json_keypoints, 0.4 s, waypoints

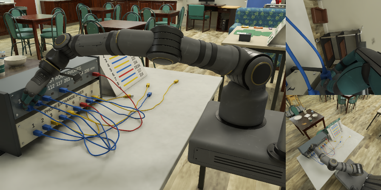R 650 267 978, 52 6 -85, -9 100 2, 2, tips 16 30 104, 13 52 105, 6 38 52. Base. Camera 49 768 1312, 37 -84 -39, -91 -40 0
{"arm": {"points": [588.1, 259.2, 1080.6, 651.0, 255.9, 977.9, 649.1, 277.6, 978.3], "thumb": [16.4, 30.2, 103.6], "index": [13.0, 51.7, 104.7], "middle": [5.7, 37.6, 52.4]}, "base": [0.0, 0.0, 0.000]}

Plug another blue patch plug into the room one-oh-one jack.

{"arm": {"points": [594.1, 256.1, 1078.6, 657.3, 253.1, 976.2, 655.7, 273.0, 976.5], "thumb": [16.9, 57.4, 90.1], "index": [19.2, 23.3, 89.8], "middle": [5.6, 37.6, 52.3]}, "base": [0.5, 0.0, 0.000]}
